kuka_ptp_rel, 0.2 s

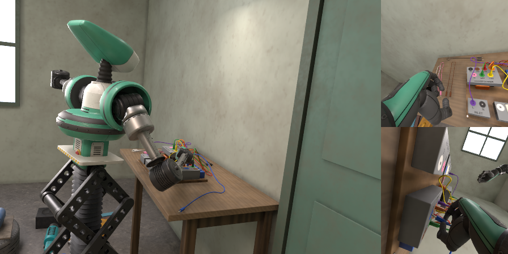R joints 14 42 -37 113 62 -20 -97, 502 -59 101, 91 18 -38, -18 98 5, 0, tips 21 35 106, 19 56 108, 6 46 62, -10 43 56, -22 42 51. L joints 53 105 -46 126 86 -49 51, 429 354 273, 7 -29 -95, -97 -25 0, 10, tips 17 -29 106, 18 -65 108, 7 -43 74, -10 -40 66, -21 -39 60. Torso joints 308. Base. Camera -546 -1259 545, 64 75 -16, 77 -64 9

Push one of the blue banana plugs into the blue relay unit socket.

R: PTP_REL {A1 -0.66, A2 0.48, A3 0.22, A4 0.61, A5 -0.15, A6 0.25, A7 0.15}
R: GRIP(0.4)
